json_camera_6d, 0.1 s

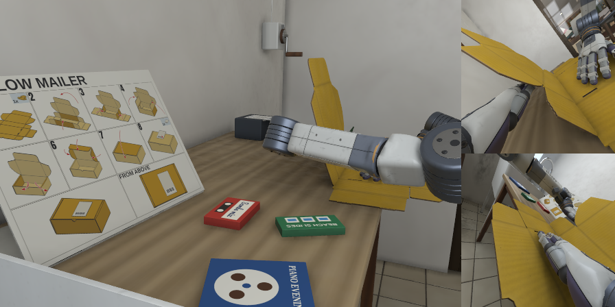R 424 102 1032, -27 96 12, -87 -19 -45, 33, tips 55 104 74, 27 146 94, 4 157 97, -18 147 94, -40 122 86. L 190 35 1019, 18 72 67, -32 69 -65, 28, tips 51 -105 75, 27 -144 97, 4 -153 102, -18 -145 97, -40 -122 87. Base. Camera 1079, 0 -97 -24
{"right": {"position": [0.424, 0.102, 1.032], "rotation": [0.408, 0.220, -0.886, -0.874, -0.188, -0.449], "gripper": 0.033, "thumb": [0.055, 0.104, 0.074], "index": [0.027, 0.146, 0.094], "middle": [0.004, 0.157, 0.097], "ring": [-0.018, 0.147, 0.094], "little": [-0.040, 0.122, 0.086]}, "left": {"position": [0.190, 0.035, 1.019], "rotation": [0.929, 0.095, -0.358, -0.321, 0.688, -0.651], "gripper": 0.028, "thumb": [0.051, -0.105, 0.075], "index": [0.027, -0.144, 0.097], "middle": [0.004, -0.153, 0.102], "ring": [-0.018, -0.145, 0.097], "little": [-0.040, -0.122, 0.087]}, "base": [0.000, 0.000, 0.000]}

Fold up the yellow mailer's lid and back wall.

{"right": {"position": [0.426, 0.111, 1.035], "rotation": [0.412, 0.216, -0.885, -0.885, -0.136, -0.445], "gripper": 0.018, "thumb": [0.055, 0.104, 0.074], "index": [0.028, 0.141, 0.099], "middle": [0.006, 0.150, 0.105], "ring": [-0.017, 0.142, 0.101], "little": [-0.040, 0.123, 0.083]}, "left": {"position": [0.239, 0.054, 0.998], "rotation": [0.922, 0.094, -0.376, -0.342, 0.652, -0.676], "gripper": 0.030, "thumb": [0.057, -0.104, 0.074], "index": [0.027, -0.144, 0.097], "middle": [0.004, -0.153, 0.102], "ring": [-0.018, -0.145, 0.097], "little": [-0.040, -0.124, 0.084]}, "base": [0.000, 0.000, 0.000]}
